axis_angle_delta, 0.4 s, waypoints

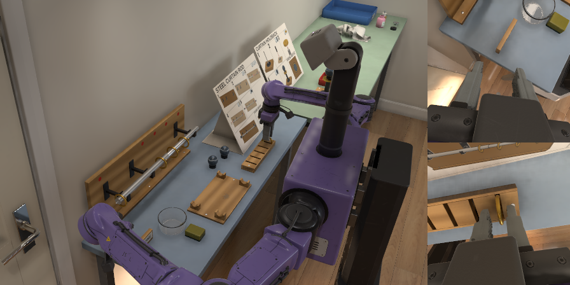R 342 -523 57, 0 0 -100, -8 -100 0, 24. L 512 318 175, 16 -59 -79, -96 -27 0, 45. Base. Camera -23 1049 1073, 30 -78 -55, -92 -38 4

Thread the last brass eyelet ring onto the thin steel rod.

right position: 0.0 0.0 0.0; gripper: 0.0
base: 0.0 0.0 0.0
